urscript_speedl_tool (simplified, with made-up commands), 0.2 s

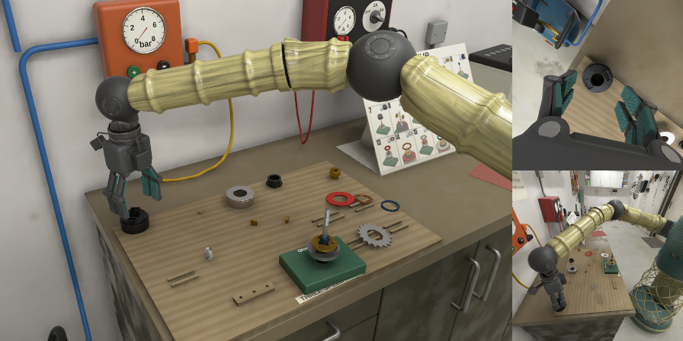R -253 574 849, 2 100 -1, 63 0 78, 75. Camera 654, 0 51 86, 100 -1 0

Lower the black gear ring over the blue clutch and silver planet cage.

speedl(in_tool([0.034, -0.017, 0.062, 0.00, 0.00, 0.00]), a=5)
rq_move(84)
